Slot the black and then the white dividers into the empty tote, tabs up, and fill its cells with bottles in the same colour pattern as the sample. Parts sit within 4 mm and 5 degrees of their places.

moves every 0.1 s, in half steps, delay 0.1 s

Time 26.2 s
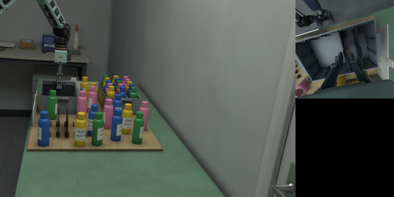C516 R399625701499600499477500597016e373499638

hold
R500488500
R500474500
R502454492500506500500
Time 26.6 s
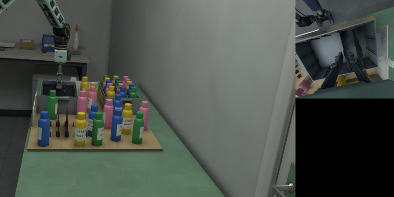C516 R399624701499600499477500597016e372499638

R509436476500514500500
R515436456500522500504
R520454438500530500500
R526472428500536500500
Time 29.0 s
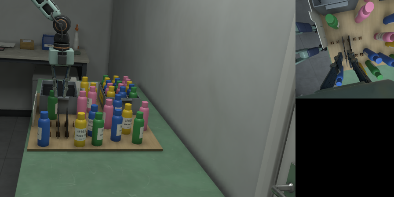C516 R420609611501600502596499529020e353481605

R502524487e516508488
R501516497
R501508502
R500504500
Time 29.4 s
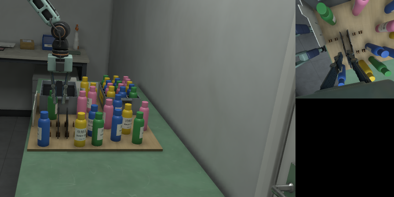C516 R420614607501600502597499522020e356483602

hold
hold
hold
R500514500498500501500
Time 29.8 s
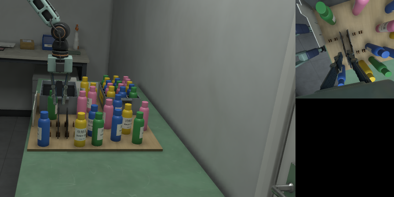C516 R420615607501600502597499523020e357483602

R500528500
R500536500
R499538498498500501500
R500530500
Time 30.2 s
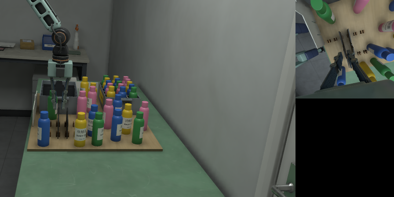C516 R420621607500600501597500523020e360485602

R500520500
R500512500
hold
hold
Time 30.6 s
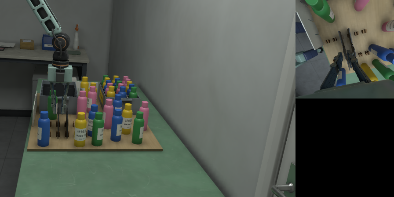C516 R420625606500600500597500523020e364487602

R500500500500500500480
hold
hold
hold
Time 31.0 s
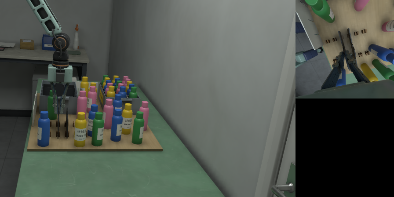C516 R420625606500600500597500523003e364487602

hold
hold
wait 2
R500482500
R500462500
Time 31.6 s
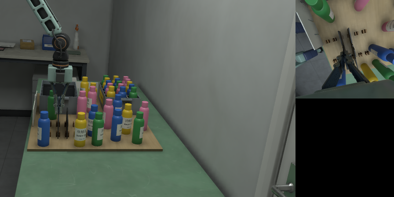C516 R420625606499600500597501523002e364487602

R499438503500498500500
R498422508500496500500
R500410514500494500500
R499404522501490502500
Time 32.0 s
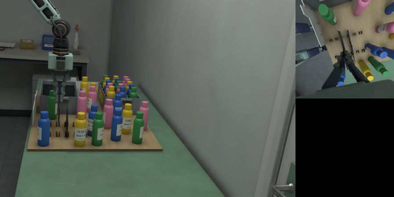C516 R420610608500600500597500525002e355482603

R496408535501480502500
R496416550500474500500
R495436560498470501500
R495462564499466503500
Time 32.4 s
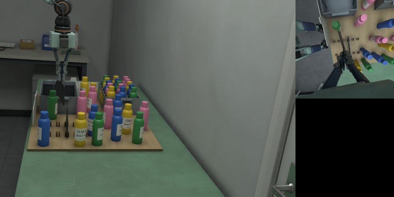C516 R419590616500600500592500539002e343478606

R494484567501464502500
R492496566500464500500
R491500565500466500500
R490500563501466502500
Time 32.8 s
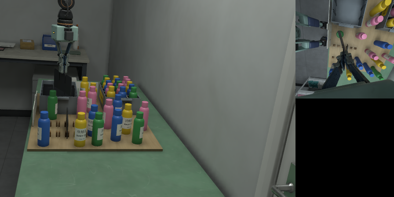C516 R418587631500600499578501563002e342478609

R490502563501466502500
R488502564500464500500
R487502562500464500500
R486502561502466499500
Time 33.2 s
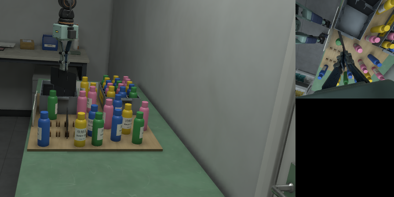C516 R415587645499600499558501581002e344478612

R484502562502466499500e513504506
R482504563500466500500
R484506562500466500500
R482506563500464500500
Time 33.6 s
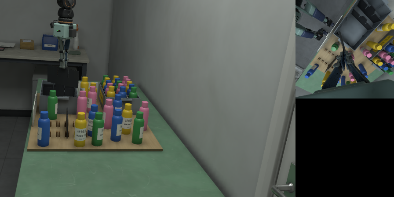C516 R412588659500600499535501594002e347479614

R480506562500464500500
R479508558501466502500
R479510560503466501500
R479512558500466500500
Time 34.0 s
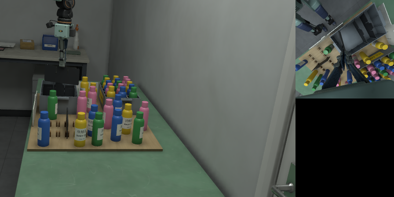C516 R408590672499600499508501600002e351481617

R477516557500466500500
R479524553500468500500
R481530542502474499500
R487534529502482499500
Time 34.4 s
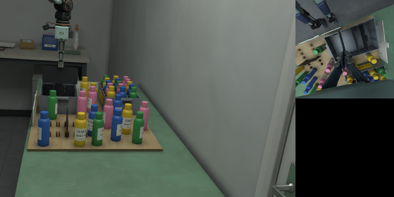C516 R403594685500600498483502599002e356484622

R494528513
R499520503
R500512500
R500506500
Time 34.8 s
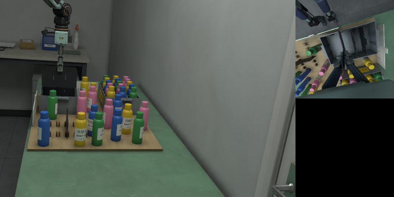C516 R402600687500600499478501598002e359486625

R500504500
hold
hold
hold
R500504500501498502500
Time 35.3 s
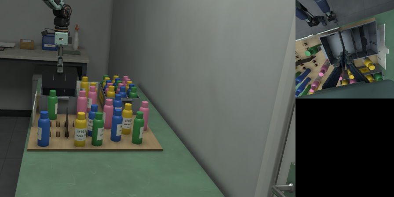C516 R402601687500600499478501598002e360486625

R501510502
R501518502
R500524500
R500530500
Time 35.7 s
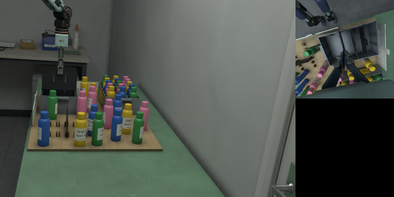C516 R402604687499600499477500597002e361487625

R500538500
R500550500e529520508
R500560500e532524510
R502558499e527522514
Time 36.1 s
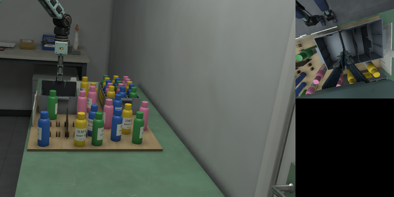C516 R402613687499600499477501597002e366490627

R500552500e521520515
R500536500e515514512
R500522500e510508508
R500512500e505504504
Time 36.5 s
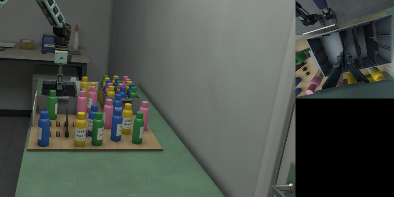C516 R402623687499600499477501597002e371494630

R500506500e501504502
Re500502500
hold
hold
R500502500501500502510
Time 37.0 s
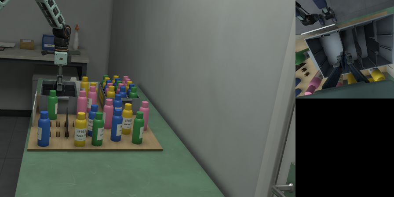C516 R402624687500600499477501597002e371495631

hold
hold
hold
hold
